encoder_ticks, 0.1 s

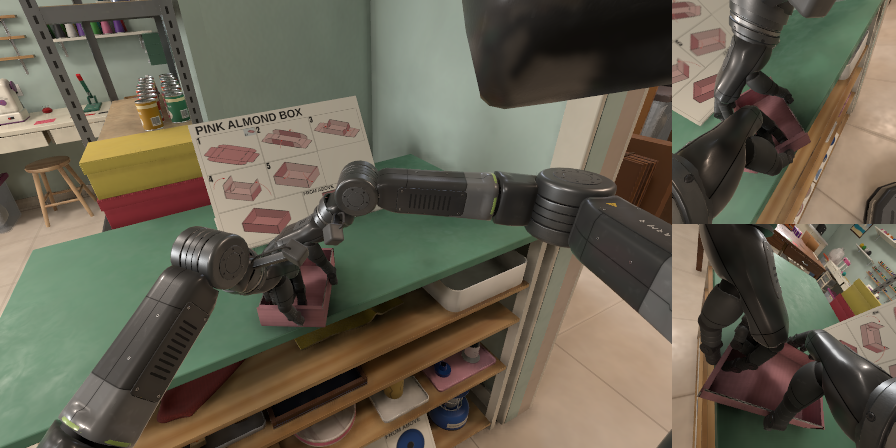R joints 93 34 -83 84 83 -52 4, 618 -77 883, 5 6 -100, 69 72 8, 96, tips 10 -20 118, 22 111 122, 6 108 124, -12 114 117, -27 100 105. L joints 74 17 -56 88 66 -77 22, 537 -39 876, -20 -16 -97, -74 67 5, 0, tips 16 -37 123, 16 -55 124, 6 -43 69, -10 -41 62, -21 -40 56. Torso joints 199. Camera 117 113 1319, 74 -42 -52, -53 -85 -7
3111,2434,1102,3000,2994,1453,2091,96,10,-20,118,22,111,122,6,108,124,-12,114,117,-27,100,105,2890,2241,1414,3050,2798,1174,2297,0,16,-37,123,16,-55,124,6,-43,69,-10,-41,62,-21,-40,56,199

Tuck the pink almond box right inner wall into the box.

3112,2431,1104,2990,3002,1446,2079,96,11,-22,117,22,116,120,6,111,122,-12,118,115,-27,102,104,2888,2240,1414,3044,2801,1174,2294,0,16,-40,122,17,-52,123,6,-43,67,-10,-41,59,-21,-40,55,199
